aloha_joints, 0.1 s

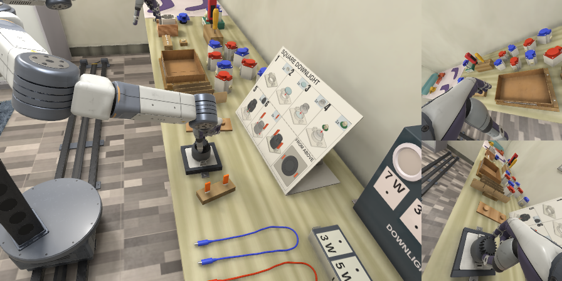R joints 81 98 -105 79 136 -50 -76, 391 -612 876, 0 0 -100, 82 57 0, 22, tips 15 22 124, 15 71 125, 7 46 63, -10 42 56, -22 42 51. L joints 75 2 -60 81 34 -99 60, 621 -67 1056, 0 0 -100, -100 0 0, 96, tips 15 12 123, 21 -106 124, 4 -106 125, -13 -107 122, -28 -104 102. Torso joints 698. Base. Camera -83 -1058 1468, 56 49 -67, 68 -73 4
[1.314, 0.030, -1.054, 1.412, 0.592, -1.730, 1.044, 1.00, 0.015, 0.012, 0.123, 0.021, -0.106, 0.124, 0.004, -0.106, 0.125, -0.013, -0.107, 0.122, -0.028, -0.104, 0.102, 1.417, 1.706, -1.841, 1.384, 2.368, -0.876, -1.335, 0.23, 0.015, 0.022, 0.124, 0.015, 0.071, 0.125, 0.007, 0.046, 0.063, -0.010, 0.042, 0.056, -0.022, 0.042, 0.051, 0.698, 0.000, 0.000, 0.000]

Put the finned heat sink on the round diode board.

[1.314, 0.030, -1.054, 1.411, 0.592, -1.729, 1.044, 1.00, 0.015, 0.012, 0.123, 0.021, -0.106, 0.124, 0.004, -0.106, 0.125, -0.013, -0.107, 0.122, -0.028, -0.104, 0.102, 1.412, 1.699, -1.852, 1.377, 2.382, -0.866, -1.349, 0.07, 0.017, 0.044, 0.118, 0.018, 0.049, 0.119, 0.007, 0.045, 0.063, -0.011, 0.042, 0.056, -0.021, 0.042, 0.051, 0.698, 0.000, 0.000, 0.000]
